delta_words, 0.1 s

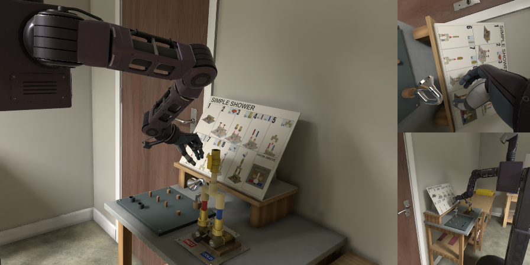R 11 336 1038, 59 80 -10, 43 -20 88, 32, tips 13 17 104, 20 61 105, 5 61 105, -8 34 56, -18 32 50. Base. Camera 513, 1 23 97, 100 -6 0

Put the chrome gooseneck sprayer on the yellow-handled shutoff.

R right 1 down 19 away 9 cw 12 tipright 1 open 1t500499500i500500500m500499500r500500500l500500500 B500500500
